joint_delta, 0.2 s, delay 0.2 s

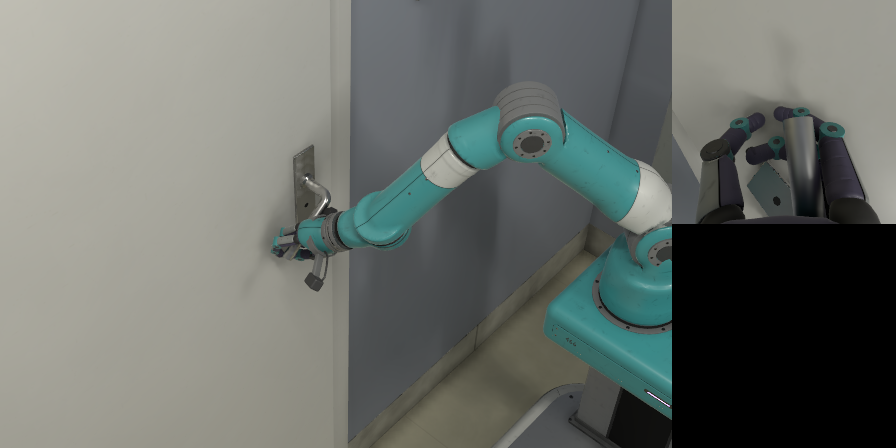R joints 46 41 101 -120 27 99, 391 -461 925, 22 -75 -63, 60 -41 69, 0, tips 0 -26 122, 10 -2 117, -10 -23 89. Torso joints 538. Camera 1208 440 2224, -50 -48 -72, -69 73 0

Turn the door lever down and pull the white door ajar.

R428457558590545607501t500500500i500500500m500499499
